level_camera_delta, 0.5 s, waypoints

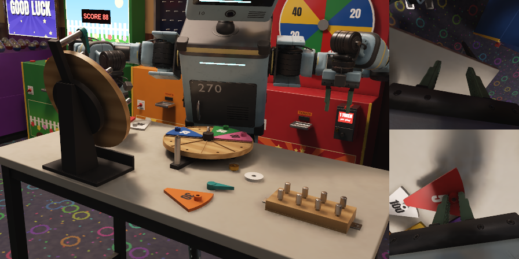R -278 392 1417, 0 100 0, -50 0 -87, 19. L 465 297 1277, 0 100 0, 92 0 -40, 52. Base. Camera 1304, 1 29 96, 100 -3 0

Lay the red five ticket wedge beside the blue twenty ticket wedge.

R655479367500497500481 L500501499 B500500500
